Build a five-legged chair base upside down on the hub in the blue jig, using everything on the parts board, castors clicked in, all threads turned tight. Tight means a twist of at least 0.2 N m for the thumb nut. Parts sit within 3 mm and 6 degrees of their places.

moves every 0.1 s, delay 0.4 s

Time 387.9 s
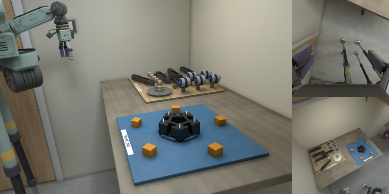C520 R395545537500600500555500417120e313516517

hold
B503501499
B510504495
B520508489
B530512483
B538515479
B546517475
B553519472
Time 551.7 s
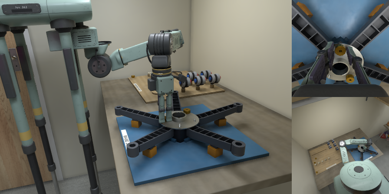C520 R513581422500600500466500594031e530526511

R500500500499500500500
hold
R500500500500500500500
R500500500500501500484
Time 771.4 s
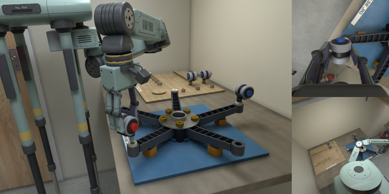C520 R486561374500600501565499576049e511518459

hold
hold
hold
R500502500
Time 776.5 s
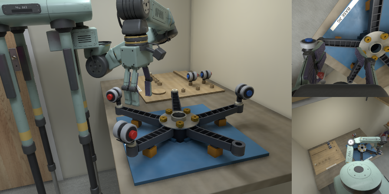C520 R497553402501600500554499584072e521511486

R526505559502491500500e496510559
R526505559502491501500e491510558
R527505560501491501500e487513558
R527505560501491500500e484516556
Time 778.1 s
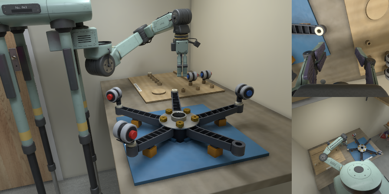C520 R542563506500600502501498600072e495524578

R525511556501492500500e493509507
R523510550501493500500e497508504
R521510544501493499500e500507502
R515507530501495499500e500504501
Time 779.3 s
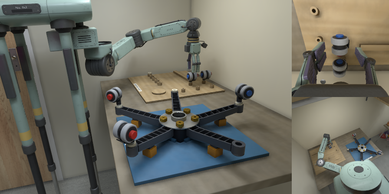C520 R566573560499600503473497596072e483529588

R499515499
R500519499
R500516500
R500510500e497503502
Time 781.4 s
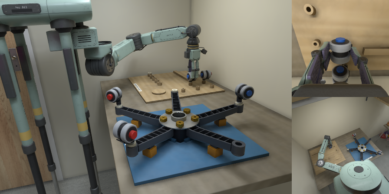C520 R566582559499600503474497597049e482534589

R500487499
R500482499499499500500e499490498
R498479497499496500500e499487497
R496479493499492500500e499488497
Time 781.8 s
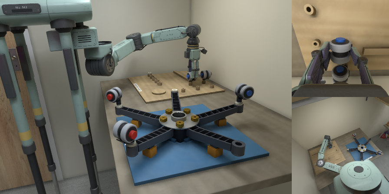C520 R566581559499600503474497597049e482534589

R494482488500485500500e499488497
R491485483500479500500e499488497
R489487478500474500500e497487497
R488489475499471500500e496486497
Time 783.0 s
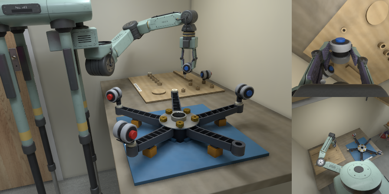C520 R555563538499600501410498544049e480517585

R487493474500470500500e505498496
R488494475500470500500e508501497
R488494475500470500500e506495495
R487495475500470500500e505494494
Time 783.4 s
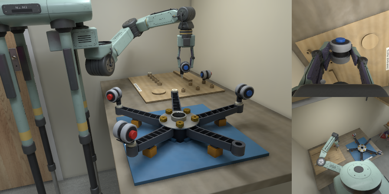C520 R549559527499600500400499499049e480514583

R487494475500469500500e508498494
R488495475500470500500e512502494
R487496475500470500500e511498492
R487496475500470500500e511498492
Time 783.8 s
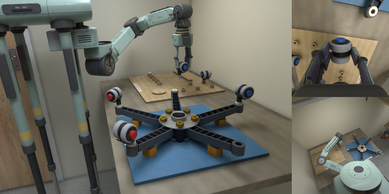C520 R544557516500600500411500455049e483512581

R487495474500469500500e515502491
R488496475500470500500e514499490
R489497478500473500500e509495490
R490497481500477500500e510499491
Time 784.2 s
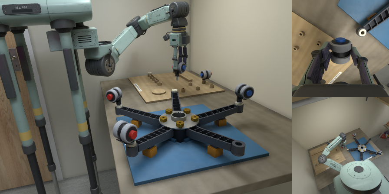C520 R538555505500600501440501420049e487511578

R493498486500484500500e508500493
R496499491500490500500
R498499496500495500500
hold
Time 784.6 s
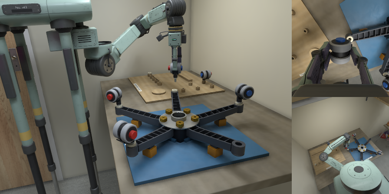C520 R533553494500600502479502402049e493510573

hold
R500501501499501500500
R500503501
R500505501
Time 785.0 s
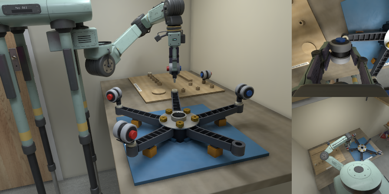C520 R531553491500600502492502400049e495509570

R500506501
R500507500
R500508500
R500508500
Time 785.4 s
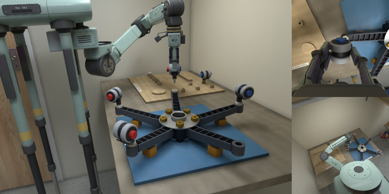C520 R532554491500600501492501400049e495510571

R500508500
R500507500
R500508500
R500508500
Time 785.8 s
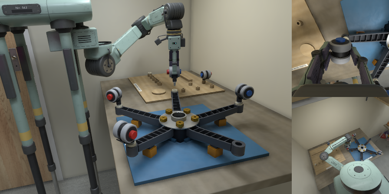C520 R532557491500600501491501400049e495512572

R500508500
R500506500
R500504500
R500503500
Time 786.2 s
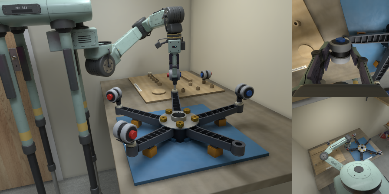C520 R532561491500600501492501400049e495513572

hold
hold
hold
R500501500
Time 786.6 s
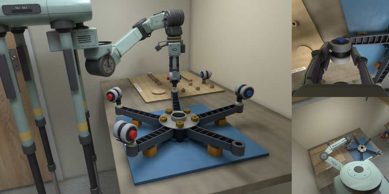C520 R532563491500600501491501400049e496515573

R500503500
R501505500
R501506500
R501507500
R500508500
R500511500e499501502
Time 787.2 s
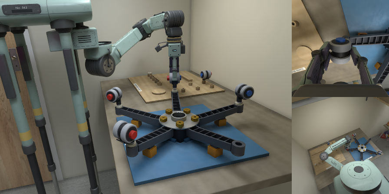C520 R532564491500600501492501400049e496515573

R500515500
R500516500501500500500
R500517500
R500517500
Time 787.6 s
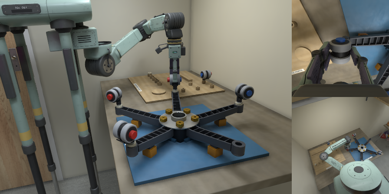C520 R532566491500600500492500400049e496516574

hold
R500517499
hold
hold
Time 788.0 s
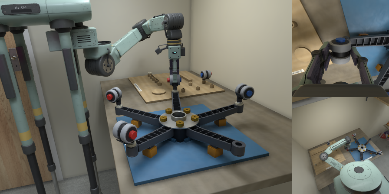C520 R532567491501600500492500400049e496516574

R500514499
R500511499
R500506499
R500501500
R500497500
R500495500
R500495500
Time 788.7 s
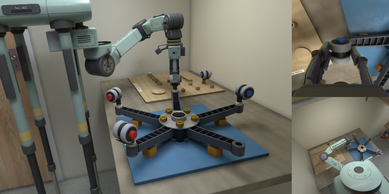C520 R532567491501600500492501400049e496516573

hold
hold
R500498501498500501523
R500499501
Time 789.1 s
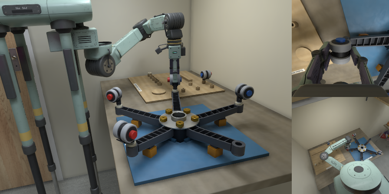C520 R532566491501600502491502400049e496515573

hold
R500500500
hold
hold
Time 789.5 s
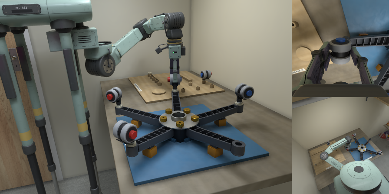C520 R532566491501600502491502400050e496515573

hold
hold
R500497500e500495501
R500494500
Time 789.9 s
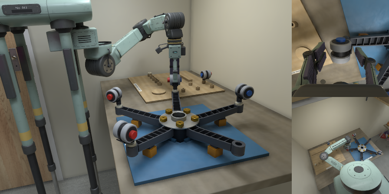C520 R532566491500600501491501400072e496516573

R499489500
R499484500
R500480500
R500482499
R500486500
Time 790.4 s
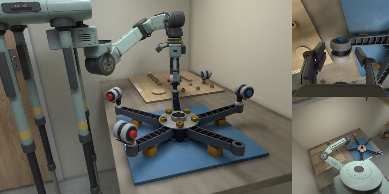C520 R532564491500600500491500400072e496514573

R500491500
hold
hold
hold
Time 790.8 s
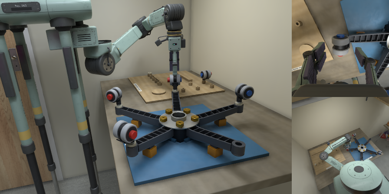C520 R532557491500600500491500400072e496512572

B500498500
B500491499
B500481498
B499473497
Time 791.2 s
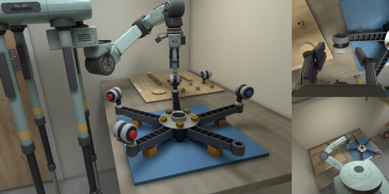C520 R532554491500600500491500400072e496511572

B499469497
B499467497
B499470497
B500476498
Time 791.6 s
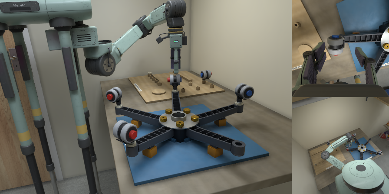C520 R533555485500600500491500400072e497511568

B500486499
B500495500
hold
hold
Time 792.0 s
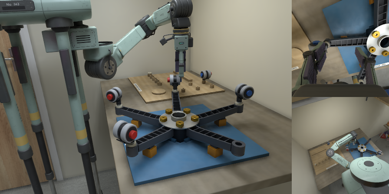C520 R536555470500600501490501400072e501511553

hold
hold
R500500501500500500465
R499500507
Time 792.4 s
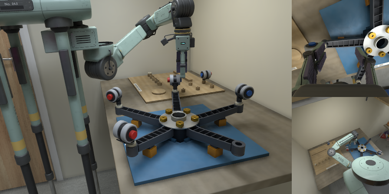C520 R537555468500600500490500400072e502511549

R497499515
R493498529500499500500
R491497541500498500500
R489497553e461515532
R488497559500498500500e452514532
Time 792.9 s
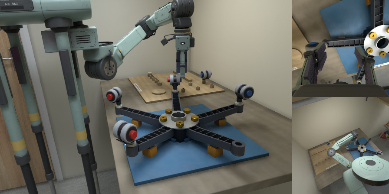C520 R537555470500600500490500400067e501511551

R487499561e443505526
R486501562501498501500e436498521
R486503562501498501500e439500515
R487506561500498500500e444502509
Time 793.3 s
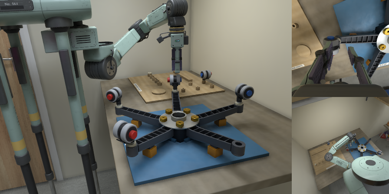C520 R533553487500600500492500400037e488517562

R488509561500498500500e447504506
R488510560501498500500e451503502
R487512561e455503499
R487513561501498500500e462506498
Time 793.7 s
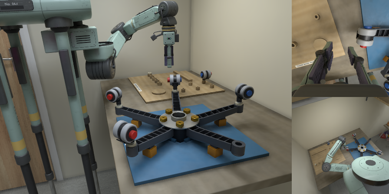C520 R527554514500600500495500400037e462519572

R488513561e466500495
R488513560501498500500e473501495
R488514560501498500500e480511499
R488516561501498500500e486515501
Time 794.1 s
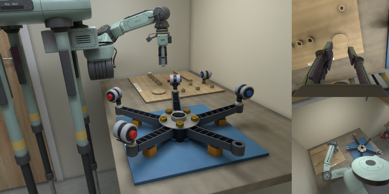C520 R521558541500600500497500400037e440521573

R488517560501498500500e488502497
R488517560501498500500e490496496
R488516561501498500500e497503500
R489517559501498500500e503511504
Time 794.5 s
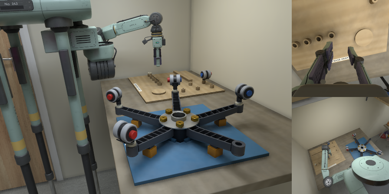C520 R515564568500600499500499400037e427524572

R489519560501498500500e506513505
R490518558e511512506
R490517554501498500500e513512506
R492514545e514507505
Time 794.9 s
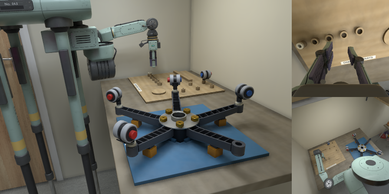C520 R509571594500600499503499400037e423526571

R495510532
R499506518
R501503509
hold
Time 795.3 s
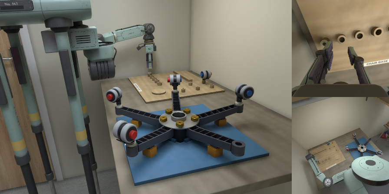C520 R503579619500600498506498400037e427532573

hold
hold
hold
hold
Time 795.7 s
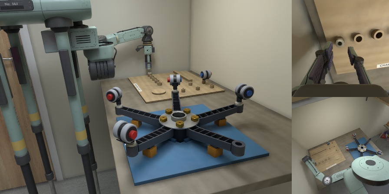C520 R501583629500600499506499400037e431534575

R501502500
R502505500501499500500
R502510500
R502514500
R501516500
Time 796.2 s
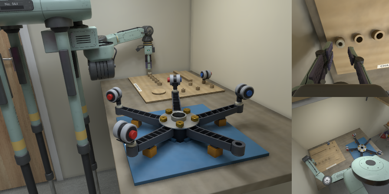C520 R502582629500600500506500400037e431534575

R501514500
R500509500
R500505500
R500502500
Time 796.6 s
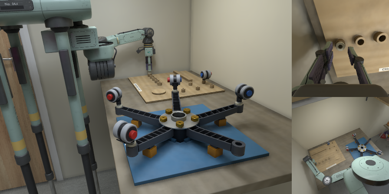C520 R502586629500600500507500400037e431536575

hold
hold
R500500500500500500463
hold
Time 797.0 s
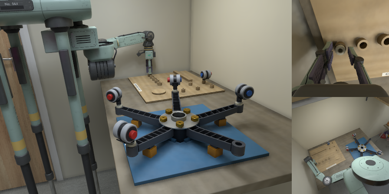C520 R503591629500600500507500400037e430538575

hold
hold
hold
hold
hold
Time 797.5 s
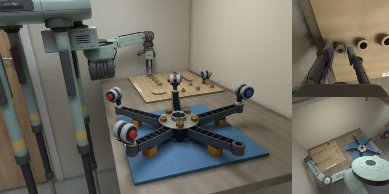C520 R503591629500600500507500400030e430538575

hold
R500499500
R500496500
R500490500
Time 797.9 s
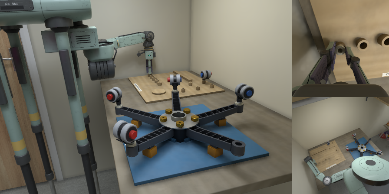C520 R503591629500600500507500400023e430538575

R500484500e502489499
R502480495e500488498
R503477487e497487497
R505477474e493487496
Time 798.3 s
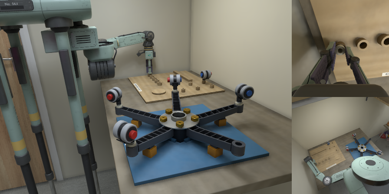C520 R503590629500600500507500400023e430538575

R509478459e490486495
R512480448e490487495
R513481441e492487495
R513482438e494487495
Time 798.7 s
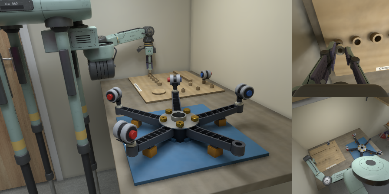C520 R503582627500600501507501400023e430533574

R514481436e499487496
R514481437e502485496
R515482436e507485497
R515482437e511484497
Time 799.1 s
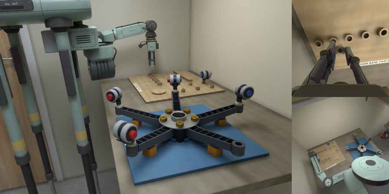C520 R508573605500600502507502400023e425527572

R515482436e515480496
R514483437e518481497
R515483435e527492502
R515483437e533496503
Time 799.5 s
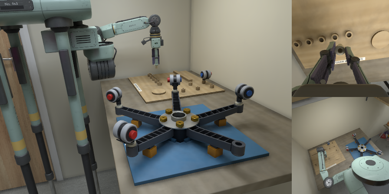C520 R515565578500600502507502400023e426520570

R515483437e540499504
R515483435e544493499
R515484435e544484492
R515485436e550489491
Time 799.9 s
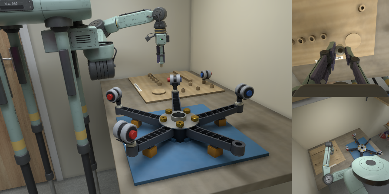C520 R521557550500600502507502400023e435513569

R515486435e557495489
R515490436e558496484
R515494435e563500479
R515499434e563501474
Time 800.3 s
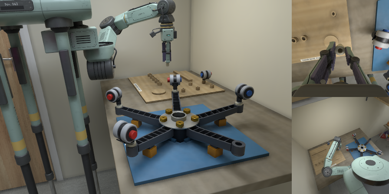C520 R527550522500600501507501400023e453509568

R515504436e559503469
R515508435e556503463
R515511435e555507459
R515512435e548505455
